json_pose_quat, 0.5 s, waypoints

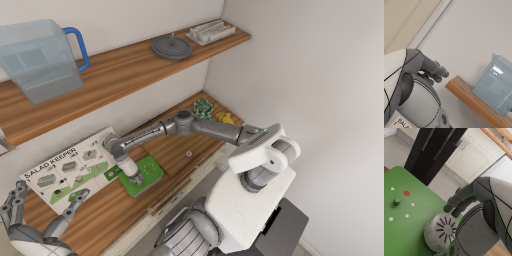R 485 177 134, 1 1 -100, -100 -1 -1, 69, tips 12 8 134, 26 93 136, 7 93 136, -11 44 71. L 362 409 635, 77 -62 -16, -64 -73 -24, 104, tips 9 10 133, 25 -112 135, 6 -113 135, -11 -113 131. Base. Camera 91 331 1083, 35 -52 -78, -70 -70 15
{"right": {"position": [0.485, 0.177, 0.134], "rotation": [0.008, -0.711, 0.703, 0.001], "gripper": 0.069, "thumb": [0.012, 0.008, 0.134], "index": [0.026, 0.093, 0.136], "middle": [0.007, 0.093, 0.136], "ring": [-0.011, 0.044, 0.071]}, "left": {"position": [0.362, 0.409, 0.635], "rotation": [0.141, 0.679, -0.342, 0.634], "gripper": 0.104, "thumb": [0.009, 0.010, 0.133], "index": [0.025, -0.112, 0.135], "middle": [0.006, -0.113, 0.135], "ring": [-0.011, -0.113, 0.131]}, "base": [0.000, 0.000, 0.000]}

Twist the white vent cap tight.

{"right": {"position": [0.484, 0.178, 0.133], "rotation": [0.008, -0.711, 0.703, -0.001], "gripper": 0.044, "thumb": [0.014, 0.022, 0.134], "index": [0.026, 0.081, 0.136], "middle": [0.007, 0.079, 0.136]}, "left": {"position": [0.362, 0.411, 0.635], "rotation": [0.141, 0.679, -0.342, 0.635]}}
